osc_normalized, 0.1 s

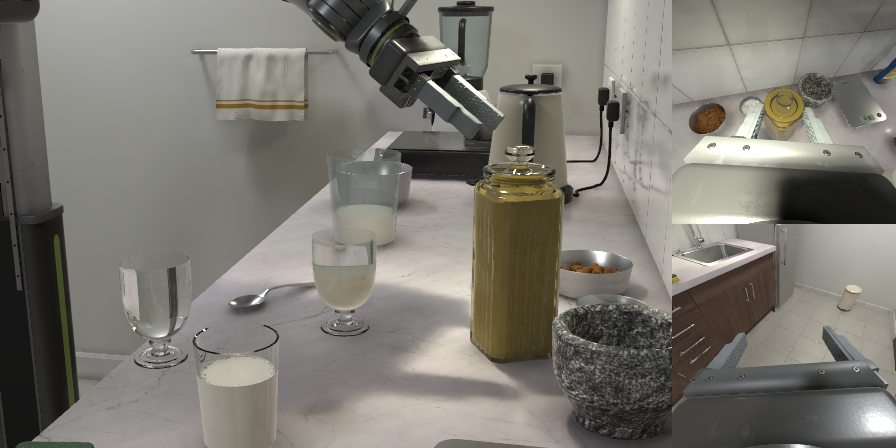R 616 -247 200, 81 44 -38, 51 -85 11, 110. L 366 903 256, 25 77 -59, 95 -31 0, 57. Camera 1315 961 382, -94 -22 -25, -22 97 -1

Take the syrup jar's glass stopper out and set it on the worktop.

[0.000, 0.000, 0.000, 0.000, 0.000, 0.000, -1.00, 0.026, 0.065, -0.028, 0.000, 0.000, 0.000, 0.09]
